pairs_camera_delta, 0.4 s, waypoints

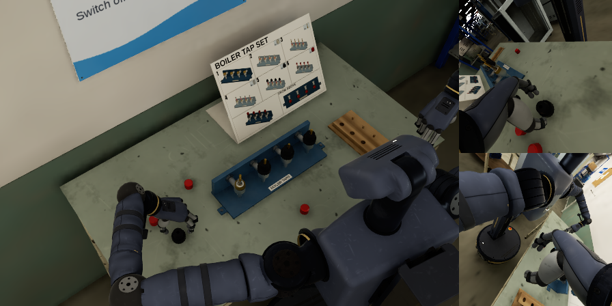R 550 -35 1317, 0 59 81, -70 57 -42, 53, tips 15 13 124, 24 81 125, 6 81 125, -10 40 66, -22 39 60. L -153 225 1423, -1 58 81, -99 12 -10, 54, tips 15 -12 124, 24 -81 126, 7 -81 125, -10 -40 66, -21 -39 59. Base. Camera 2139, 0 -58 -81

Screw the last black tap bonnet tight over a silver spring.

R: position x=+0 y=+0 z=+0 grip=+1 thumb thumb_x=+0 thumb_y=+0 thumb_z=+0 index index_x=+1 index_y=+0 index_z=+0 middle middle_x=+0 middle_y=+0 middle_z=+0 ring ring_x=+0 ring_y=+0 ring_z=+0 little little_x=+0 little_y=+0 little_z=+0 | L: position x=+0 y=+19 z=+29 rotation rx=+0.1 ry=-0.1 rz=+0.0 grip=+1 thumb thumb_x=+0 thumb_y=+0 thumb_z=+0 index index_x=+0 index_y=+0 index_z=+0 middle middle_x=+0 middle_y=+0 middle_z=+0 ring ring_x=+0 ring_y=+0 ring_z=+0 little little_x=+0 little_y=+0 little_z=+0
